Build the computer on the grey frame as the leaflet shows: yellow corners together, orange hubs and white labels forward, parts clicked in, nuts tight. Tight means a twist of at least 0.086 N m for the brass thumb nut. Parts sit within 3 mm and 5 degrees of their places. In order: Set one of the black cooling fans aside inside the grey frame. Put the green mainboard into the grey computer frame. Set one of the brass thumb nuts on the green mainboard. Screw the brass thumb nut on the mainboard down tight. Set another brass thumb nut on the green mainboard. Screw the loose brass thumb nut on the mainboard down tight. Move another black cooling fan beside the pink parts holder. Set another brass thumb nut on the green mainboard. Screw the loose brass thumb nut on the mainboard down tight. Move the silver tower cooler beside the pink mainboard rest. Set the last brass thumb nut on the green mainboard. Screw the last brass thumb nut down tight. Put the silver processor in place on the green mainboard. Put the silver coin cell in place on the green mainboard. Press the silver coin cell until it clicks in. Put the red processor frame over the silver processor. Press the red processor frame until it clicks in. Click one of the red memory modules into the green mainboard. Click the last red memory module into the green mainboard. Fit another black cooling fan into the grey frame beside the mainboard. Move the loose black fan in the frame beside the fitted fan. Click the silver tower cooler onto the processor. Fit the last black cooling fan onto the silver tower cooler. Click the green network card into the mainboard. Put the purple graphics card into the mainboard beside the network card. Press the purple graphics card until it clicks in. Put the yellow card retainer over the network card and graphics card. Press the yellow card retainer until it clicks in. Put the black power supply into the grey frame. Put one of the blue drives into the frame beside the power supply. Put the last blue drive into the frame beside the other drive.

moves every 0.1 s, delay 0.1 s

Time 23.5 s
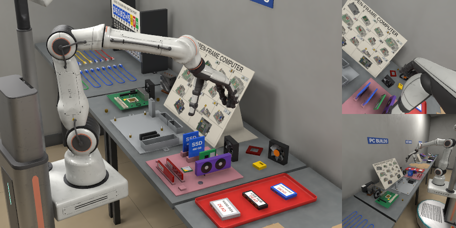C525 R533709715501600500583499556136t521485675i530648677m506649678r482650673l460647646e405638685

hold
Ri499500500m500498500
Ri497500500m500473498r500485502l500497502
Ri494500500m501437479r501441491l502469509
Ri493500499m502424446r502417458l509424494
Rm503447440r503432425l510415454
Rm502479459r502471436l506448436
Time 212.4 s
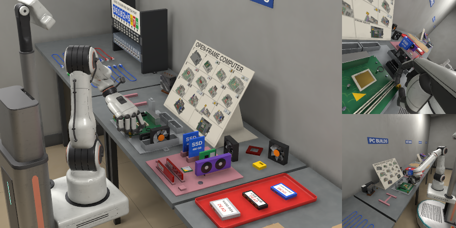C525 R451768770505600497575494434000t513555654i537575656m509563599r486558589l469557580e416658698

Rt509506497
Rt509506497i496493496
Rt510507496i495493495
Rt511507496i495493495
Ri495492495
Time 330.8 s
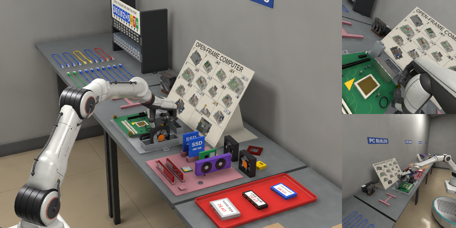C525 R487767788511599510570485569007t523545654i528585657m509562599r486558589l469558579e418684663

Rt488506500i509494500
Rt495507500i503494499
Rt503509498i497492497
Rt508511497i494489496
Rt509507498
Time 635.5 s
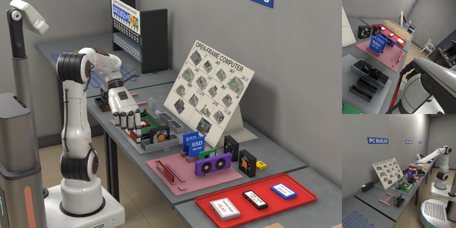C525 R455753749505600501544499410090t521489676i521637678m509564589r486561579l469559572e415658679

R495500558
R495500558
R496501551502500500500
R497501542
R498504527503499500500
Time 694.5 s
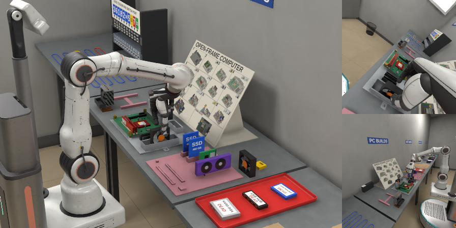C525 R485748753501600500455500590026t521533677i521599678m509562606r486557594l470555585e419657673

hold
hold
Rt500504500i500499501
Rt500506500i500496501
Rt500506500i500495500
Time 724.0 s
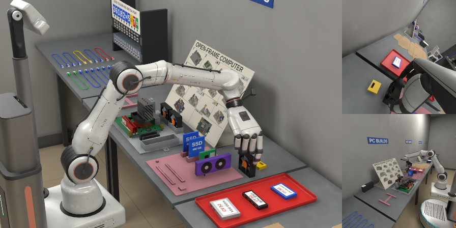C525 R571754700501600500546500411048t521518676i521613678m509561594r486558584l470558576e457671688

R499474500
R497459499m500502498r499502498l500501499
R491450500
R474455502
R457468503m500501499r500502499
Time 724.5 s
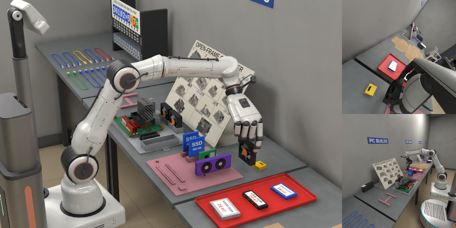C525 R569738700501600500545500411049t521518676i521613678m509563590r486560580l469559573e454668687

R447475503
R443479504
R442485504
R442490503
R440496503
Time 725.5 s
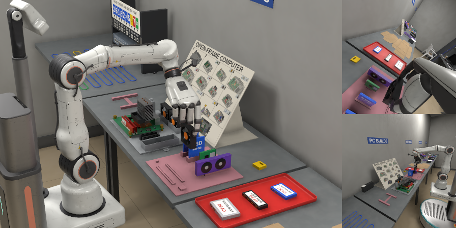C525 R510726704502600500546499411049t521518676i521613678m509564589r486561579l469559572e409657666

R469508502
R481505501
R491503500
hold
hold
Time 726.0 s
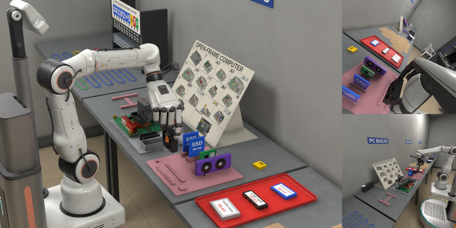C525 R495730705502600500546499411049t521518676i521613678m509564589r486561579l469559572e403658659

hold
R500500500500500501500
hold
B501506500
R500499499 B502516500
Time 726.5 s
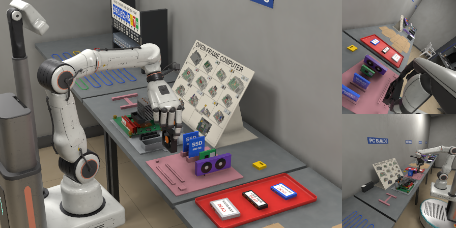C525 R495730705500600500546500411049t521518676i521613678m509564589r486561579l469559572e403658659

B504527500
B505537500
B507546500
B508553500
B509560500
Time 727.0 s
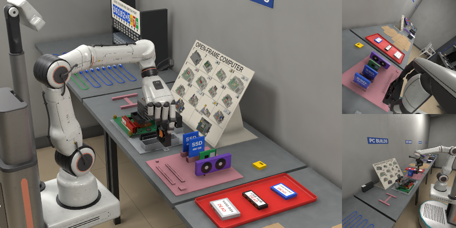C525 R488730719500600500546500411049t521518676i521613678m509564589r486561579l469559572e396658674

B509563500
B509564499
B509563499
B509561500
B508559500
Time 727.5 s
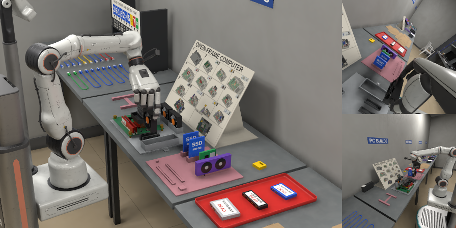C525 R473730751500600500545500411049t521518676i521613678m509564589r486561579l469559572e381658705

B507553500
B506545500
B505536500
B504526500
B503515500
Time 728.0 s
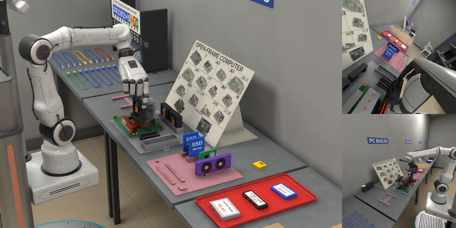C525 R461730776500600500545500411049t521518676i521613678m509564589r486561579l469559572e369658730

hold
hold
hold
hold
R499501509
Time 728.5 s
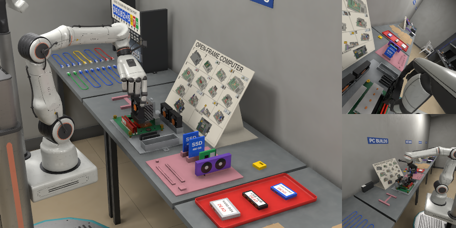C525 R460730779500600500545500411049t521518676i521613678m509564589r486561579l469559572e367658734

R497503519
R496504526500501500500
R496505527
R498508518
R499509506
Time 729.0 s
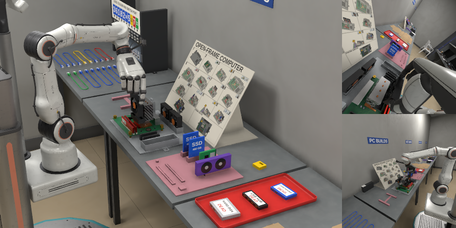C525 R458732790500600500545499410049t521518676i521613678m509564589r486561579l469559572e373657738

R500505500
R500501499
hold
hold
hold
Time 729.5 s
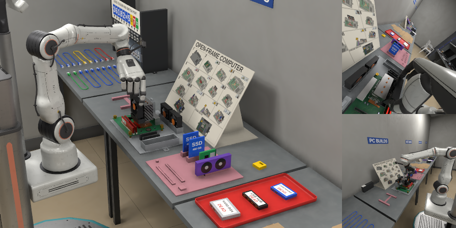C525 R458735791500600500545500411049t521518676i521613678m509564589r486561579l469559572e374657739

hold
R501500499
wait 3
R498499501500500499500
R497499503500499499500
R497500503
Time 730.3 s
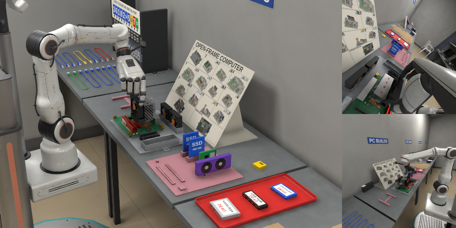C525 R458735792501600500545500411049t521518676i521613678m509564589r486561579l469559572e374657739

R499500501
hold
hold
R501500500
R503501501
R503503501499500500500
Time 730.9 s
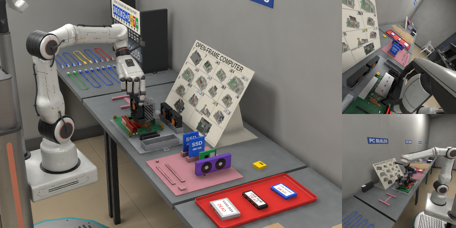C525 R458735793501600500545500411049t521518676i521613678m509564589r486561579l469559572e374657739

R503503501
R502503500
R501504500
R501505500
R500505499
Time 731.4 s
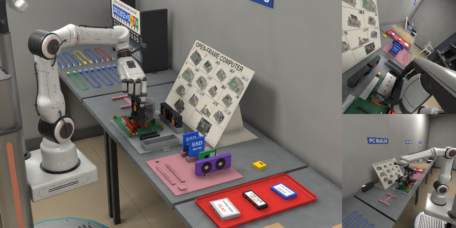C525 R459737793501600499545499411049t521518676i521613678m509564589r486561579l469559572e375657741

R500505499
R500499499
hold
hold
hold
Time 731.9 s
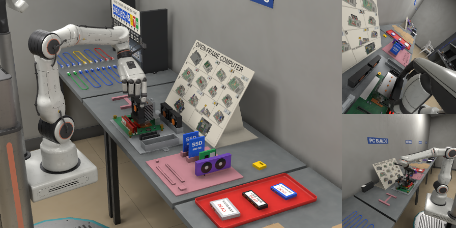C525 R459738793501600499545499411049t521517676i521612678m509564589r486561579l469559572e375657741

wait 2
R500500499
R500501499
R500502499
R500503499
R500503499
R500502499
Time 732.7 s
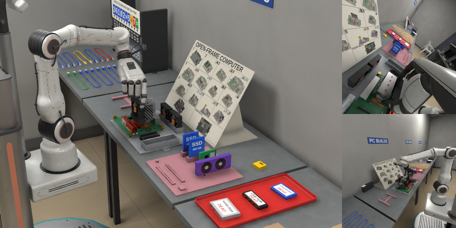C525 R459739793501600499545499411049t521517676i521612678m509564589r486561579l469559572e375657741

R500502499
hold
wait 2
R500501499
R500502500
R500503500
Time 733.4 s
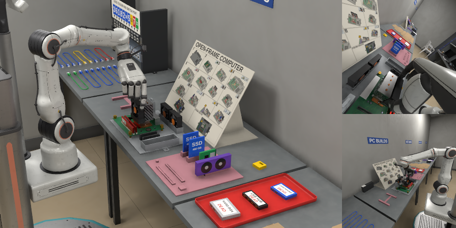C525 R459740793501600499545499411049t521517676i521612678m509564589r486561579l469559572e376657741

R500503500
R500504499
R500504499
R500504499
R500499499
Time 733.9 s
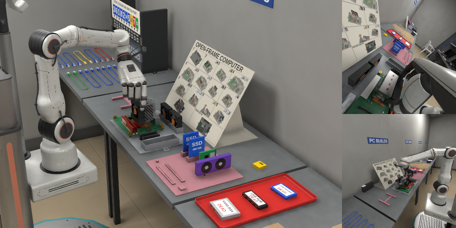C525 R459741793501600500545499411049t521518676i521612678m509564589r486561579l469559572e376657742

hold
R500500500500500500500
R500500500
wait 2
Rt502524498i503476497
Rt501511499i501489499
Rt500499500i499500500
Ri500501500
Rt500499500i500501500
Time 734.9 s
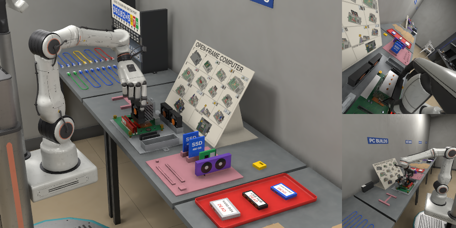C525 R459741793501600500545499411051t521517676i521614678m509564589r486561579l469559572e376657742

Rt500498500i500502500
Rt500496500i500503500
Rt500496500i500505500m500498507r500497504l501497504
Rt500498500m500497510r500495506l501496505
Rt501500500m500497511r500499507l500499506
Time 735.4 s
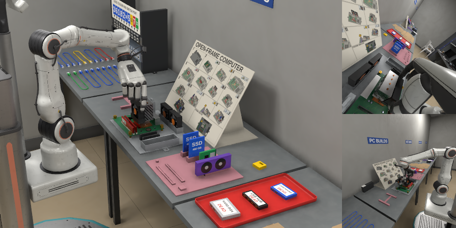C525 R459741793501600500545499411057t520512676i521618678m509564591r486560581l469558573e376657742

Rm499500508r500499504l500499504
Rm499501506r500500503l501500503
Rr500500503l501500502
Rm500500502r500500503l501500502
Rr500500503l500500502
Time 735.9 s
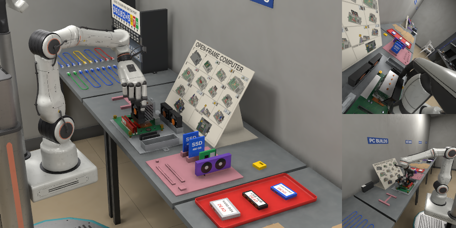C525 R459741793501600500545499411057t521512676i521620678m508562604r486558589l470556580e376657742

R500499499r500500503l500500503
R500492499r500500503
R501480499l501500502
R504467496500500501500
R509458490499501502500t500502500i500499500
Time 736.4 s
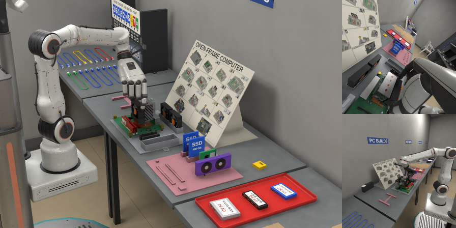C525 R459737793501600500545499411057t521512676i521620678m509562605r486557593l470556584e375657741

R519460479498501503500t500508500i500493500
R529473469497500505500t500513500i500488500
R536485462497500506500t500512500i500488500
R539494458496500506500t500510500i500488500
R540498456496500505500t500509500i500488500
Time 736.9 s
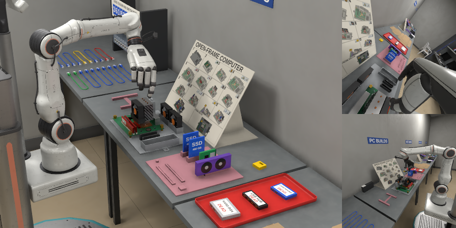C525 R470720781493600497545500411040t521524676i521609678m509562605r486557594l470556585e377657743

R538499458496500505500t500509500i500488500
R539500457495500505500t500509500i500488500
R540503457495500505500t500510500i500495500
R539507458495500504500t500509500i500494500
R538511458495500504500t500502499i500494499l500500499
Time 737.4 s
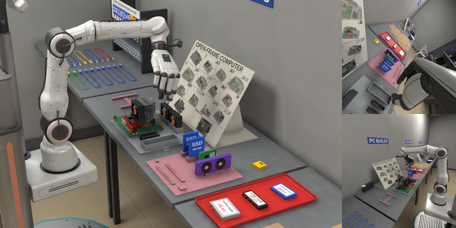C525 R492720757481598490545500411018t521538677i522593678m509562605r486558594l470556585e390658749

R538515459496500505500t500499500i500498500l500499500
R537518460496500505500t500499500i500498500l500499500
R537520460495500504500t501510498i502491497m500500498r500500498l500500498
R536520461496500504500t500502500i501500500m499500501r499500500l500501500
R535520461496500504500t500502500i501498500m499500500
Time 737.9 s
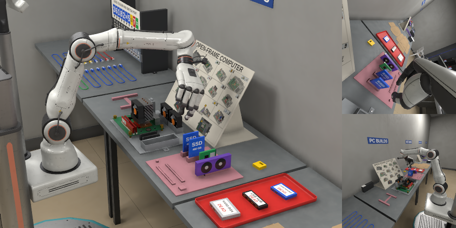C525 R512728735470594483545498411009t522543676i522586677m509562604r486557593l470555584e411664751

R536521461496500504500t499495501i499505501m499500501
R532519465496500504500t500499501r500500501
R527516470496500504500
R520512478497499502500i500502501
R513508485498499501500
